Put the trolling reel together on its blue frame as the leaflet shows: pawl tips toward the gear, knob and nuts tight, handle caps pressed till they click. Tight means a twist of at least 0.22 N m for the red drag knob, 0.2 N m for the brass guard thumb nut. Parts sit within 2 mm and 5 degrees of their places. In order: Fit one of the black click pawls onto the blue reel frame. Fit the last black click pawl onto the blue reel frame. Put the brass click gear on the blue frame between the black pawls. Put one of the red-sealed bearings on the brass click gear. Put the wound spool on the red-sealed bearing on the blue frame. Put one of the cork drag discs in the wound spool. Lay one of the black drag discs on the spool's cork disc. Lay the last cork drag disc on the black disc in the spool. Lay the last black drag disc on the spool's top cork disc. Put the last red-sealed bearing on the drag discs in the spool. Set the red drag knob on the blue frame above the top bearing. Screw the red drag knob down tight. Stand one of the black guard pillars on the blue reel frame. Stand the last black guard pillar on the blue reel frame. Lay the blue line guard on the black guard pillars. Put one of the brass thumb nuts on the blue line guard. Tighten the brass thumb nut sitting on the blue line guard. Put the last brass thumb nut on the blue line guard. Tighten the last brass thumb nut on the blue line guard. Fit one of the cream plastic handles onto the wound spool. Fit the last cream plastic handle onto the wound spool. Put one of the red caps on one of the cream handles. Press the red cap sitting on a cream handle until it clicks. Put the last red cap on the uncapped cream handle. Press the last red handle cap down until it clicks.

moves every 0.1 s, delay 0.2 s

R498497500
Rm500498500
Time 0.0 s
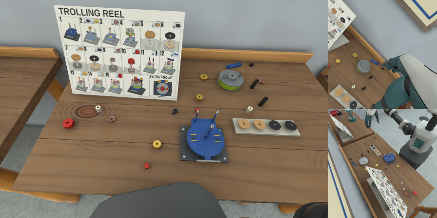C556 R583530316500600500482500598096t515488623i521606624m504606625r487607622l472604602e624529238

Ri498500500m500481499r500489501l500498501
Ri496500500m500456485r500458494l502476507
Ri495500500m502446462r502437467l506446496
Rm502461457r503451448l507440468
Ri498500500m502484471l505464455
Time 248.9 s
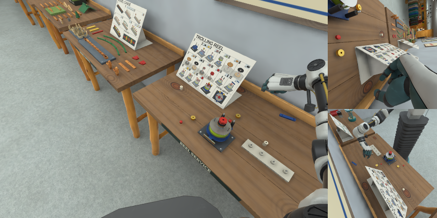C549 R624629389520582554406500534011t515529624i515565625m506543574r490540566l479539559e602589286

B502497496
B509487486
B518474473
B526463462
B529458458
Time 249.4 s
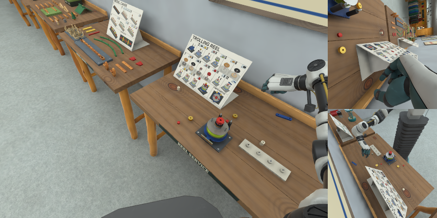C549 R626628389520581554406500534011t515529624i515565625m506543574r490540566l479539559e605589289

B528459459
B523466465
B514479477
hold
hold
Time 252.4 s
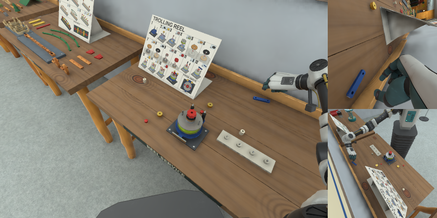C551 R625631384520582554406500534011t515529624i515565625m506543574r490540566l479539559e605588281

R499507499e504514500
R498501498
hold
R499497498
hold
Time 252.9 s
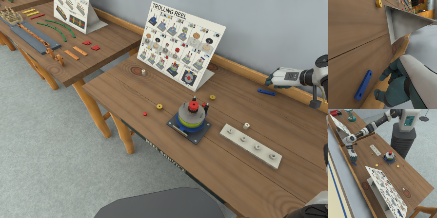C553 R626627382520582554406500534011t515529624i515565625m506543574r490540566l479539559e607587277

hold
R500503500t500496500i500504500
R501506500t500484500i500516500
R500508500t500473500i499527500
R499506499t501470500i500527501
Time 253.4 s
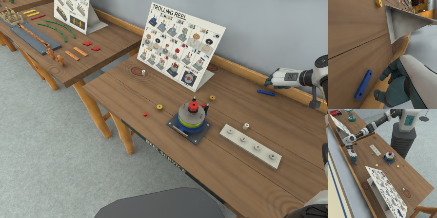C552 R626628383520582554406500534014t515526624i515568625m506543574r490540566l479539559e607587279

R499503498t500480500i500519500
R499500498
hold
hold
hold
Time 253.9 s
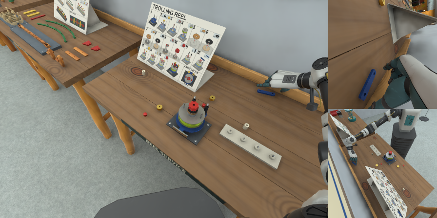C552 R626631383519582554406500534063t515494625i515600626m506543574r490540566l479539559e605588280

R499506498
R499513498
R498515499
R498511499
R499507498
R499504498
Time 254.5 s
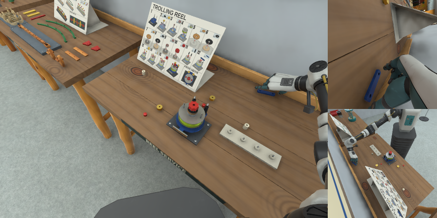C552 R626636383519582554406500534063t515494625i515599626m506543574r490540566l479539559e604589281

R499501498
hold
hold
Rt500504501i500497501m500500499r500500499l500500499
Rt500509502i500492502m500500497r500500497l500500497
hold
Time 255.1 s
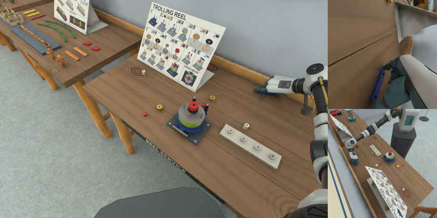C552 R626638383519582554406500534063t515494625i515599626m506543574r490540566l479539559e603590281

Rt501505501m500500497r500500497l501501497
Rt501502500i500498500m500500497r500500497
Rm500500497l501501498
Rm500500497r500500497l500500498
Rt501504501i501501500m500500497l500500498
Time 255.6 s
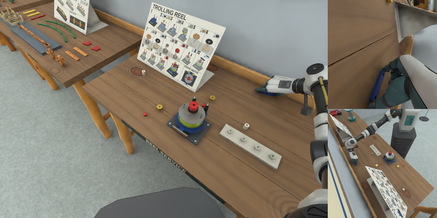C552 R626638383519582554406500534054t514499626i515593627m506543569r490540561l479540555e603590281

R499497498m500500497r500501497l500500498
R499495498501499499500m500500497l500501498
R498491498i500499500m500501498r500501498
R498487498500500500500t500502500m500501498r500501499l500501499
R493483497500502500500t499502500
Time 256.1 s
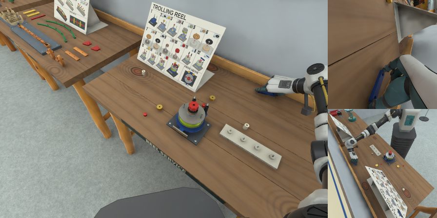C552 R626638383520582554406500533053t515500626i515593627m506543564r490541558l478541552e604590280

R486480496500504500500t500501500m500501499r499501499
R474480495500506500500r499501499
R465481494500508500500t501501498i500503497m500499511r500499509l501497508
R472488495500506500500t500502498i500502497
R488494497t500502498i500500497
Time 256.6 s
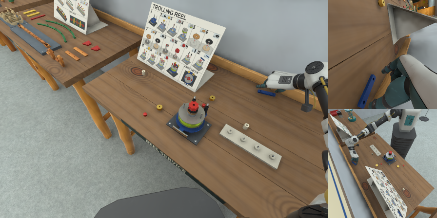C552 R621630382522582553408500538049t515503626i515588628m506545563r490542556l478542551e608589274

Rt500500499i500501500r500500502
R499499499500500500500t500501500i500499500m500500501r500500501l500500501
R499498499
hold
hold
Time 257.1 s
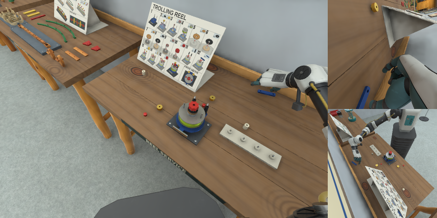C552 R615628381525582551410501543047t515505624i515590626m506544574r490540566l479539559e610590269

Rt500499500
Rt500498500i500501500
R501495499t500488500i500512500
R504490499500499500500t500488500
R512489501500497500500
R522494502500495500500
R525500503500495500500
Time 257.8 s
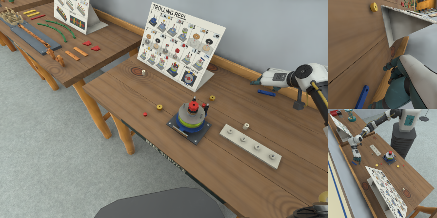C552 R616626381525582552409501542063t515494625i515600625m506543574r490540566l479539560e610588271

R523505502500495500500
R514509500
R506512499501498500500
R501509498
R499504498500500500500
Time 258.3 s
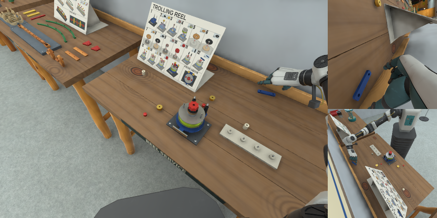C552 R626628382521582553407500536064t515493625i515600625m506543574r490540566l479539560e607587278

hold
hold
R499497499
hold
hold
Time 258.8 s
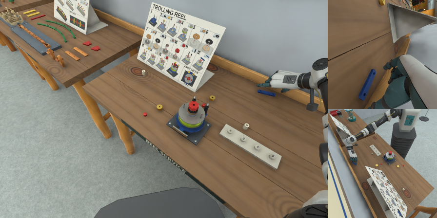C552 R627631383520582554406500535064t515493625i515600625m506543574r490540566l479539560e606588279

R498505498
R498513498
R498515498
R499511498
R499506499
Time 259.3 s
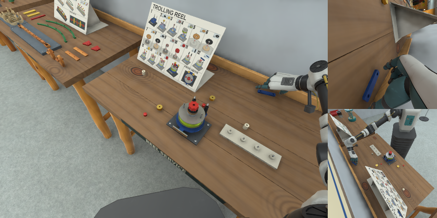C552 R626636382520582554406500535064t515493625i515600625m506543574r490540566l479539560e604589280

R499503498
R499500498
R499499498
hold
hold
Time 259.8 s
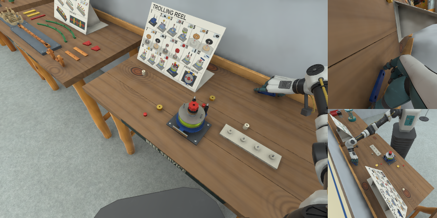C552 R627638382520582554406500535064t515493625i515600625m506543574r490540566l479539560e604590280

hold
Rt500511500i500488500
hold
Rt500509499
Rt500500501i500500501l500500499
Rt500504502i500495502m500500497r500500497l500500498
Rt501505501i501494501l501500497
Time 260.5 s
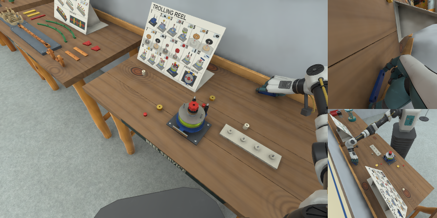C552 R627638382520582554406500535053t515500624i515593625m506543574r490540566l479539560e604590280

Rt501506500m500500497r500500497
Rm500500497r500500497l501501497
Rt500507500i500493500m500500497r500500497
Rm500500497r500500497l500500498
Rt500508501i500492501m500500497r500500497l500500498
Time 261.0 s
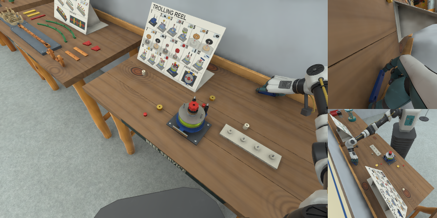C552 R627638382520582554406500535052t515500625i515592626m506544569r490540561l479540555e604590280

hold
R499496499t501509501i501491501m500500497r500501497l500501498
R499494499
R499491499
R498487498m500501498r499501499l500501499
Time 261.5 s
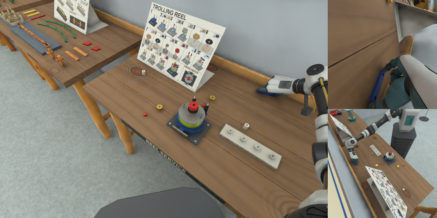C552 R627638383520582554406500535052t515501625i515591626m506544565r490541557l479540552e604590280

R493483497500501500500
R485480496500503500500
R472480495500506500500r500501499
R462480493500509500500
R455481492500511500500
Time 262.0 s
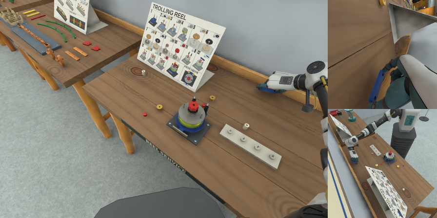C552 R621630382523582552408500539052t515501625i515591626m506545563r490542556l478541551e608589274

R453481492501511500500
R455483493501510500500
R461487493500508501500
R472495495500505501500
R483501497500503500500
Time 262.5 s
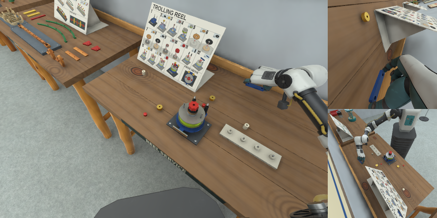C552 R601623378531582549416501554052t515501625i515591626m506545563r490542556l478541551e611591265

R492502498
R497500499
hold
hold
hold
R499496499
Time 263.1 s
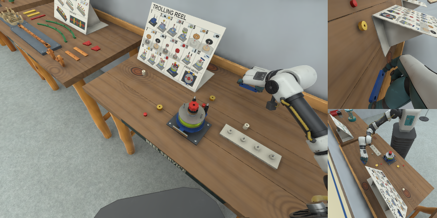C552 R596623377533582547418500557052t515501625i515591626m506545563r490543556l478541551e608596265

R499491499e500493500
R499483499e498487500
R499475499e497481500
R499472499e497479500
R499472499e498478501
R499475499e498480500
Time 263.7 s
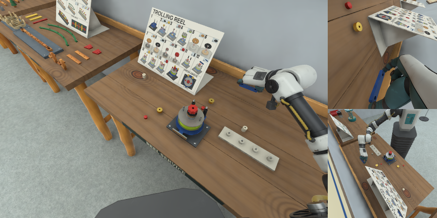C552 R595622379533582547418500557052t515501625i515591626m506545563r490543556l478541551e607596267

R499479499e497482500
R499480500e497482500
R499478500e497481500
R498478499e498480499
R498478499e498479499
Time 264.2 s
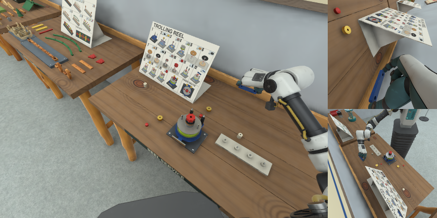C550 R595622382533582547418500557052t515501625i515591626m506545563r490542556l478541551e605598270

R499478499e498478499
R499477499e499477500
R499478499e499478500
R499483499e498481499
R499489500e498487499
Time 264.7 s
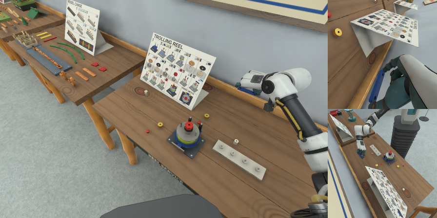C550 R594623383533582547418500557052t515501625i515591626m506545563r490543556l478541551e604600271

hold
hold
hold
R499497499
hold
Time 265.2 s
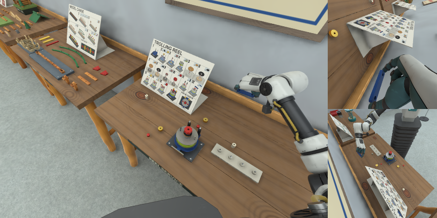C549 R594626384533582547418500557052t515501625i515591626m506545563r490543556l478541551e602602271

hold
B499506500
B498518501
B496532501
B495544501
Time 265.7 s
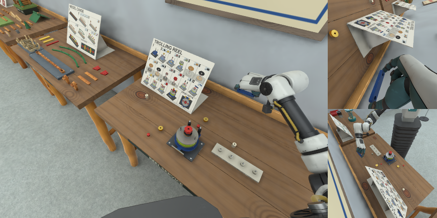C549 R593626383533582547418500557052t515501625i515591626m506545563r490543556l478541551e600601271

B494552501
B493556501
B493554502
B494550502
B495542501
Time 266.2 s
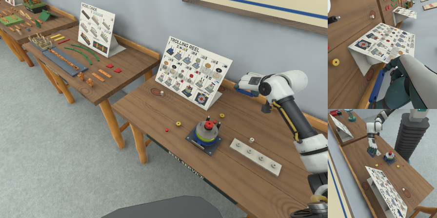C549 R594625384533582547418501557052t515501625i515591626m506545563r490543556l478541551e606602272

B496532500
B498518500
hold
hold
hold
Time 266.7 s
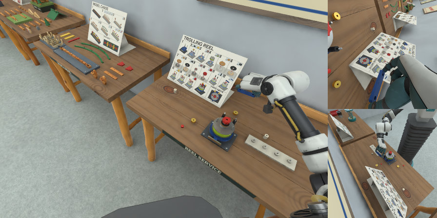C549 R596625384533582547418501557052t515501625i515591626m506545563r490543556l478541551e605601272

hold
hold
hold
hold
hold
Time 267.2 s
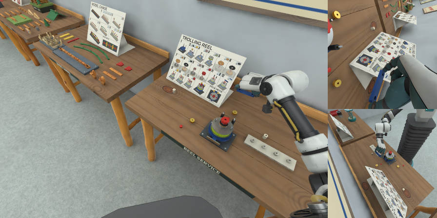C549 R594625384533582547418500557052t515501625i515591626m506545563r490542556l478541551e602601271

hold
hold
R495497496
R490497491500501500500
R483505483500502500500
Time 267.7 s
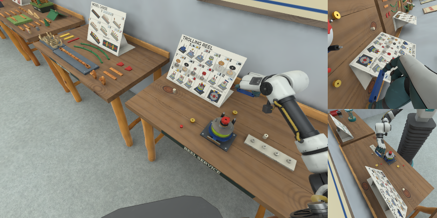C549 R594625383533582547418500557052t515501625i515591626m506545563r490543556l478541551e603601271

R478516477500503500500
R474525473500504500500
R473528472500505500500
R476528476500505500500
R480527481
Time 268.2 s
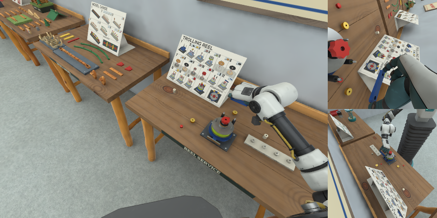C549 R584634372536582545421500562052t515501625i515591626m506545563r490543556l478541551e601608261

R488522489500502500500
R495517496t502509500i500492500r500501500l500501500
R499510499
hold
hold
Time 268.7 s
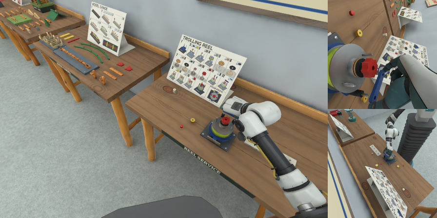C549 R579645367537582544424500565052t516501625i515591626m506545563r490543556l478542551e595616255

Rt499509501
hold
hold
R499498501
R499498502
hold
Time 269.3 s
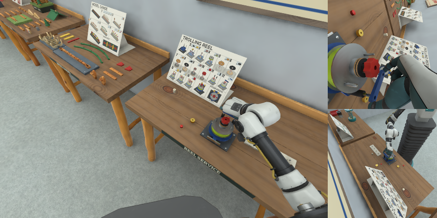C549 R579645367537582544424500564052t516501625i515591626m506545563r490543556l478542551e594616255

hold
hold
R498500499
R498501499500499500500
R498502499
R499502500500499500500t499509500
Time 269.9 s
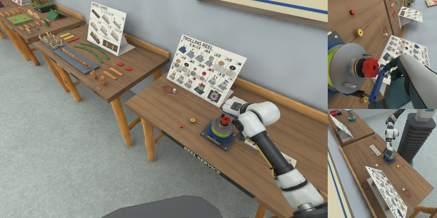C549 R579645367537582544423500564052t516501625i515591626m506545563r490543556l478542551e594616255

R499502500
R499501500
R498501499
R498502499
R499503500
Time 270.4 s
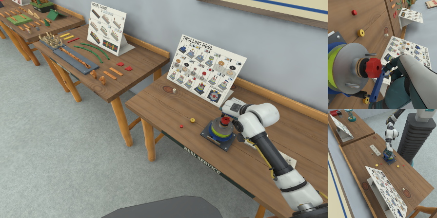C549 R579647367536582544423500563052t515501624i515592625m506545563r490543556l478542551e593617255

R499504500
R499503500
R499502500
R499502500
R499501500
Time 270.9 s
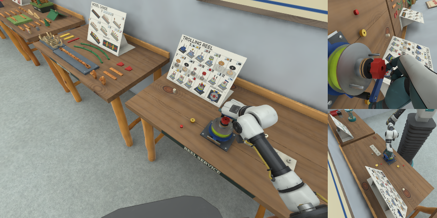C549 R579649367536582544423500563052t515501624i515592625m506545563r490543556l478542551e592618254

R499501499
R499502499
R499502500
hold
hold
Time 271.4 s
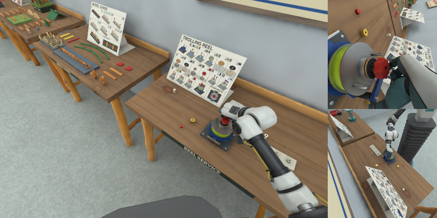C549 R579651367536582544423500563052t515501624i515592625m506545563r490543556l478542551e591619254

hold
R499497499t500504500i500496500
R499496499t499500500i500499500
R499494499t500498500i500502500
R498491500t500496500i500504500
R497482501499498501500t500495500i500506500m500499503r500499502l500499501
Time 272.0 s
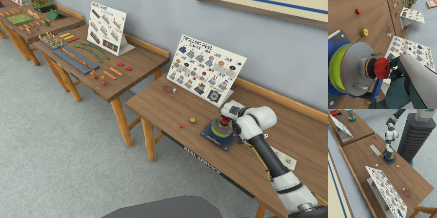C549 R579651367536582544423500563053t515500624i515592625m506545563r490543556l478542551e591618254

R494473502497496502500m500499506r500500504l501498505
R486472504495492503500m500500506r500499504l500499503
R476478506493489505500m500500506r500497504l501498505
R469485508491487506500m500500505r500498504
R467492509490486506500m500500504r500499505l501499504
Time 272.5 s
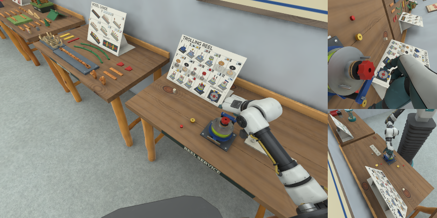C549 R576642368532584543419500559062t514494624i515599625m506544568r490543560l478541555e596614258

R467499510489485506500l500500502
R469504509489485505500
R471508508489485504500m500500501r500500501
R473512508489485504500
R474515507488485503500
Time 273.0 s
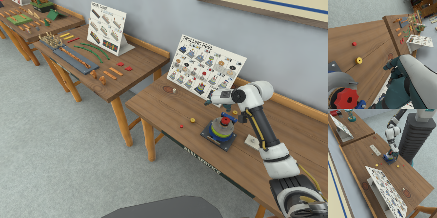C549 R558640372512594532406500534062t514494624i515599625m506544574r490540566l478539559e580617278

R475518507488485503500
R475520507488485502500
R475523507488485501500
R478527506489486500500
R481530505491488500500
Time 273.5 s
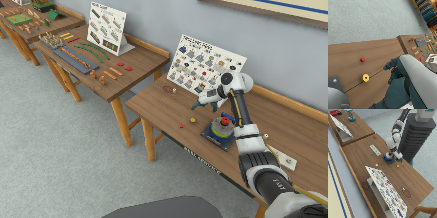C549 R545650376501599513400500508062t514494624i515599625m506544574r490540566l478539559e562613295

R488527502494491500500
R494522500496495499500
R498513498498498499500
R499504498
hold
